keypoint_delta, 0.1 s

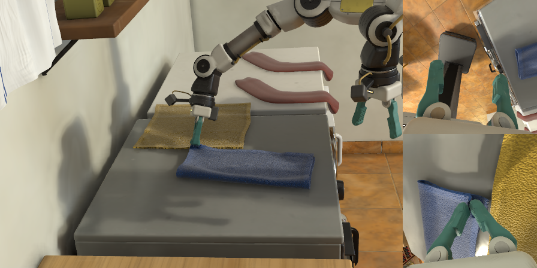R -76 679 1378, -25 86 -44, -13 42 90, 1. L 291 497 1014, 0 100 0, -60 0 80, 72. Camera 1566, -4 43 90, 100 9 0

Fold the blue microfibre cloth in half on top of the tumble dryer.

R503498512499502504500498496 L500500500500500500500500500
